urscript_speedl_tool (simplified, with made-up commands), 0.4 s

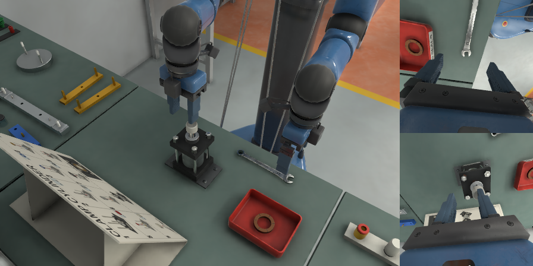R -44 561 576, -2 100 -3, 81 0 -59, 46. L 220 648 515, 0 100 0, 60 0 80, 94. Base. Camera 1599, -1 74 67, 100 1 0

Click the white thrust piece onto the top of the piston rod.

right: speedl(in_tool([0.044, -0.258, 0.030, 0.00, 0.00, 0.00]), a=5)
right: rq_move(0)
left: speedl(in_tool([0.000, 0.000, 0.000, 0.00, 0.00, 0.00]), a=5)
left: rq_move(1)
set_base([0.000, 0.000, 0.000])
